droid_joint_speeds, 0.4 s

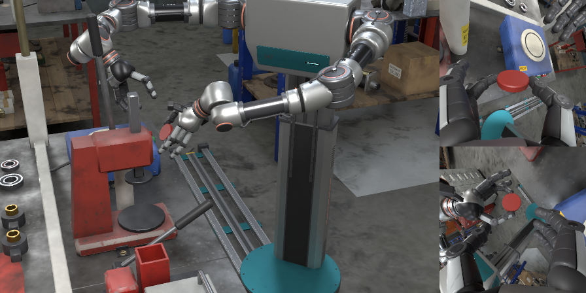R joints 91 63 -96 79 -49 81 -80, 564 -329 312, -7 63 -77, -2 -77 -63, 74, tips 0 -48 144, 23 45 146, 0 44 147, -23 45 146. L joints 80 1 -99 63 -58 37 -100, 566 -245 226, -1 -77 -64, -77 -40 49, 50, tips 0 35 145, 23 -79 144, 0 -32 146, -23 -77 145. Torso joints 860. Base. Camera 2053 643 1074, -80 -38 -46, -43 90 0

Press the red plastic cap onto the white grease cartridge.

[0.00, 0.00, 0.00, 0.00, 0.00, 0.00, 0.00, 0.41, 0.000, 0.000, 0.000, 0.000, 0.000, 0.000, 0.000, 0.000, 0.000, 0.000, 0.000, 0.000, 0.16, -0.01, -0.30, 0.05, 0.44, -0.18, 1.66, 0.73, 0.000, 0.000, 0.000, 0.000, 0.000, 0.000, 0.000, 0.000, 0.000, 0.000, 0.000, 0.000, -0.002, 0.000, 0.000, 0.000]
